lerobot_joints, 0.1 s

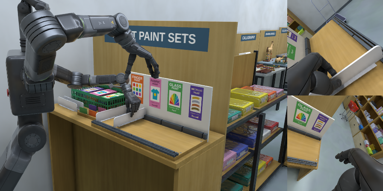R joints 4 122 18 119 106 -61 39, 383 -327 404, 0 0 -100, 100 0 0, 96, tips 15 -12 123, 21 106 124, 4 106 125, -13 107 122, -28 104 102. L joints 57 33 -58 80 83 -67 -36, 521 115 78, -3 0 -100, -33 94 1, 0, tips 16 -40 124, 17 -52 125, 6 -45 63, -10 -43 56, -22 -42 51. Torso joints 376. Base. Camera -48 -1308 613, 40 88 -26, 91 -41 2
{"right_j1.pos": 3.7, "right_j2.pos": 122.3, "right_j3.pos": 18.5, "right_j4.pos": 118.8, "right_j5.pos": 106.4, "right_j6.pos": -61.5, "right_j7.pos": 39.2, "right_grip.pos": 100, "right_thumb_x.pos": 14.9, "right_thumb_y.pos": -12.0, "right_thumb_z.pos": 123.1, "right_index_x.pos": 21.1, "right_index_y.pos": 105.6, "right_index_z.pos": 124.2, "right_middle_x.pos": 4.0, "right_middle_y.pos": 106.3, "right_middle_z.pos": 125.3, "right_ring_x.pos": -12.5, "right_ring_y.pos": 106.7, "right_ring_z.pos": 121.6, "right_little_x.pos": -28.1, "right_little_y.pos": 104.4, "right_little_z.pos": 102.2, "left_j1.pos": 57.0, "left_j2.pos": 32.8, "left_j3.pos": -57.6, "left_j4.pos": 79.5, "left_j5.pos": 82.6, "left_j6.pos": -67.1, "left_j7.pos": -36.4, "left_grip.pos": 0, "left_thumb_x.pos": 16.0, "left_thumb_y.pos": -39.6, "left_thumb_z.pos": 124.2, "left_index_x.pos": 16.6, "left_index_y.pos": -52.5, "left_index_z.pos": 125.1, "left_middle_x.pos": 6.1, "left_middle_y.pos": -45.2, "left_middle_z.pos": 62.9, "left_ring_x.pos": -9.8, "left_ring_y.pos": -43.4, "left_ring_z.pos": 55.7, "left_little_x.pos": -21.6, "left_little_y.pos": -42.0, "left_little_z.pos": 50.6, "t1.pos": 375.9, "forward.pos": 0.0, "left.pos": 0.0, "turn_left.pos": 0.0}

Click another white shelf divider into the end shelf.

{"right_j1.pos": 3.7, "right_j2.pos": 122.3, "right_j3.pos": 18.5, "right_j4.pos": 118.8, "right_j5.pos": 106.3, "right_j6.pos": -61.5, "right_j7.pos": 39.2, "right_grip.pos": 100, "right_thumb_x.pos": 14.9, "right_thumb_y.pos": -12.0, "right_thumb_z.pos": 123.1, "right_index_x.pos": 21.1, "right_index_y.pos": 105.6, "right_index_z.pos": 124.3, "right_middle_x.pos": 3.9, "right_middle_y.pos": 106.3, "right_middle_z.pos": 125.3, "right_ring_x.pos": -12.6, "right_ring_y.pos": 106.7, "right_ring_z.pos": 121.6, "right_little_x.pos": -28.2, "right_little_y.pos": 104.3, "right_little_z.pos": 102.2, "left_j1.pos": 55.0, "left_j2.pos": 33.7, "left_j3.pos": -56.2, "left_j4.pos": 79.2, "left_j5.pos": 84.5, "left_j6.pos": -65.2, "left_j7.pos": -38.6, "left_grip.pos": 0, "left_thumb_x.pos": 17.3, "left_thumb_y.pos": -61.5, "left_thumb_z.pos": 115.2, "left_index_x.pos": 20.9, "left_index_y.pos": -31.1, "left_index_z.pos": 114.5, "left_middle_x.pos": 6.1, "left_middle_y.pos": -44.4, "left_middle_z.pos": 63.6, "left_ring_x.pos": -9.9, "left_ring_y.pos": -43.7, "left_ring_z.pos": 55.5, "left_little_x.pos": -21.1, "left_little_y.pos": -41.5, "left_little_z.pos": 51.0, "t1.pos": 375.9, "forward.pos": -0.1, "left.pos": 0.0, "turn_left.pos": 0.0}
